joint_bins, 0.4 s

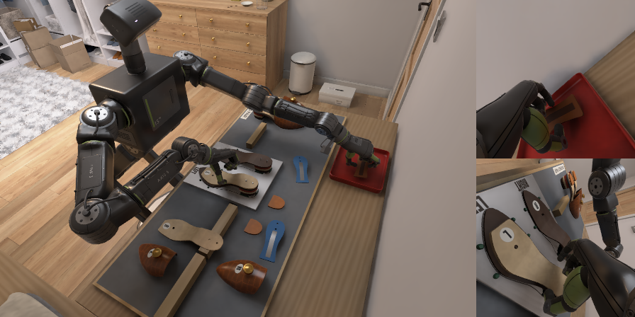R joints 72 50 -76 132 63 -56 -16, 398 -64 74, 46 0 -89, -1 100 0, 37, tips 15 11 113, 15 83 114, 6 43 74, -10 40 66, -21 39 60. L joints 70 8 -41 28 17 -40 20, 794 217 28, 30 13 -94, -95 0 -30, 22, tips 16 -21 107, 17 -71 108, 6 -45 63, -10 -43 56, -22 -42 50. Torso joints 327. Base. Camera 758 -614 775, -37 62 -69, 88 47 -5

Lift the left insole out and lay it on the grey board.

128 128 128 128 128 128 128 98 128 128 128 128 128 128 128 128 128 128 128 128 128 128 128 128 126 128 121 127 134 128 19 128 128 128 128 128 128 128 128 128 128 128 128 128 128 128 128 128 128 128
